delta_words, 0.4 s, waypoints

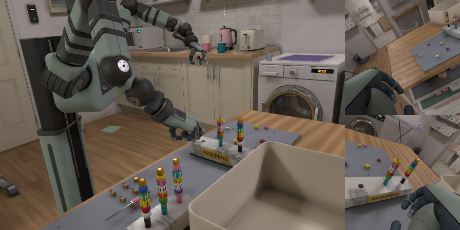R 18 306 674, 6 94 32, 99 -1 -14, 14, tips 14 20 90, 14 57 91, 5 36 63, -8 34 56. L 101 192 1264, -19 94 -29, -85 0 53, 13, tips 14 -21 90, 14 -58 92, 5 -36 62, -8 -34 55. Base. Camera 410, -3 32 95, 100 8 0

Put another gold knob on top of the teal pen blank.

R left 140 down 63 near 45 tipaway 5 close 1t500501500i500500500m500501500r500500500 L near 1 tipaway 0 open 1t500501500i501499500m500500500r500500499
